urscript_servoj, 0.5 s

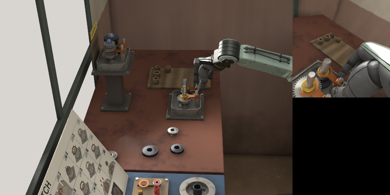R joints -28 -9 119 -38 -91 81, 485 76 83, 22 9 -97, 57 -82 5, 11, tips 20 34 149, 21 76 151, 8 52 77, -14 51 69. Torso joints 757. Base. Camera -75 1550 1079, 39 -74 -55, -90 -44 -5
servoj([-0.4952, -0.1597, 2.0782, -0.6677, -1.5858, 1.4072])
rq_move(230)
set_thumb([0.020, 0.034, 0.149])
set_index([0.021, 0.076, 0.151])
set_middle([0.008, 0.052, 0.077])
set_ring([-0.014, 0.051, 0.069])
set_torso([0.757])
set_base([0.000, 0.000, 0.0000])

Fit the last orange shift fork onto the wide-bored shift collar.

servoj([-0.4952, -0.1568, 2.0871, -0.6678, -1.5950, 1.3999])
rq_move(245)
set_thumb([0.020, 0.040, 0.149])
set_index([0.022, 0.072, 0.151])
set_middle([0.007, 0.053, 0.090])
set_ring([-0.014, 0.049, 0.079])
